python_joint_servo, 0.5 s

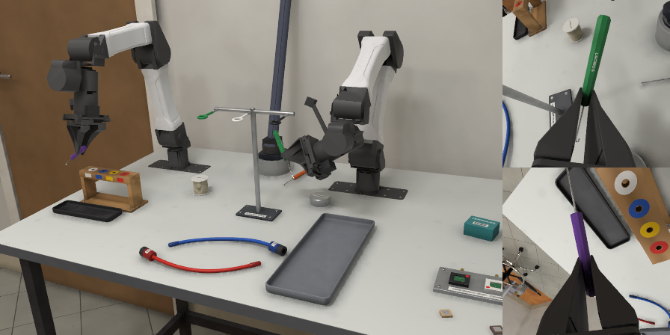R joints 0 11 82 72 89 -64, 424 -333 968, 25 3 -97, -88 43 -22, 11. L joints 3 -29 150 48 33 66, 190 127 925, 5 -84 -53, -82 27 -50, 11. Camera 1342 629 1357, -83 -44 -34, -45 89 -6
right.servo_j([0.007, 0.199, 1.428, 1.258, 1.546, -1.120])
right.gripper.move(0.011)
left.servo_j([0.060, -0.500, 2.624, 0.836, 0.572, 1.155])
left.gripper.move(0.011)

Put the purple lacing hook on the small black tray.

right.servo_j([0.128, 0.418, 1.366, 1.324, 1.734, -1.216])
right.gripper.move(0.006)
left.servo_j([0.157, -0.559, 2.691, 0.562, 0.501, 1.518])
left.gripper.move(0.001)
